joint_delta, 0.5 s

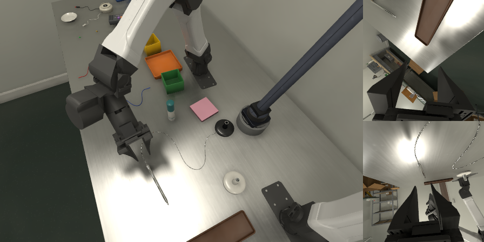R joints 31 22 97 39 46 -60, 380 -4 71, -12 73 -67, -99 -16 0, 34. L joints -28 -13 126 46 56 -2, 320 334 103, 52 -35 -78, -19 84 -50, 75. Camera 335 197 563, -18 -46 -87, -93 37 -1

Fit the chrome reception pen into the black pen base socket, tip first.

R508510493500508501500
